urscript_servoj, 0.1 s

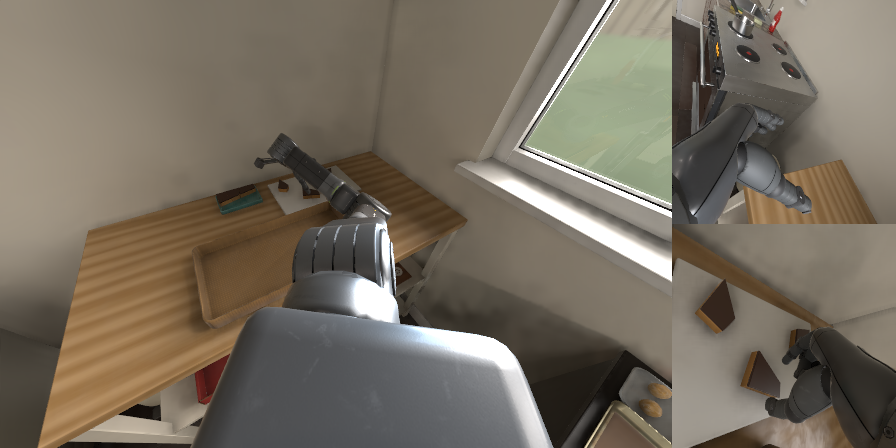R joints -14 56 43 85 13 -97 42, 198 -762 61, -31 -3 -95, 9 -100 0, 33, tips 15 14 125, 15 79 125, 7 44 74, -10 40 66, -21 39 60. L joints 50 27 -40 140 20 -93 126, 440 32 302, 46 -81 -36, -84 -53 12, 96, tips 15 12 123, 21 -106 124, 4 -106 125, -13 -107 122, -28 -104 102. Torso joints 315. Base. Head -82 45. Camera 13 -83 559, 8 -70 -71, -99 -14 2
servoj([-0.2439, 0.9701, 0.7459, 1.4917, 0.2300, -1.6845, 0.7336]) # right
rq_move(168) # right
set_thumb([0.015, 0.014, 0.125]) # right
set_index([0.015, 0.079, 0.125]) # right
set_middle([0.007, 0.044, 0.074]) # right
set_ring([-0.010, 0.040, 0.066]) # right
set_little([-0.021, 0.039, 0.060]) # right
servoj([0.8798, 0.4692, -0.6939, 2.4348, 0.3535, -1.6208, 2.1946]) # left
rq_move(0) # left
set_thumb([0.015, 0.012, 0.123]) # left
set_index([0.021, -0.106, 0.124]) # left
set_middle([0.004, -0.106, 0.125]) # left
set_ring([-0.013, -0.107, 0.122]) # left
set_little([-0.028, -0.104, 0.102]) # left
set_torso([0.315])
set_base([0.000, 0.000, 0.0000])
set_head([-1.4324, 0.7840])

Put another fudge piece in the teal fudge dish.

servoj([-0.2378, 0.9474, 0.7191, 1.4720, 0.2146, -1.6485, 0.7499]) # right
rq_move(169) # right
set_little([-0.021, 0.039, 0.059]) # right
set_base([0.000, 0.000, 0.0004])
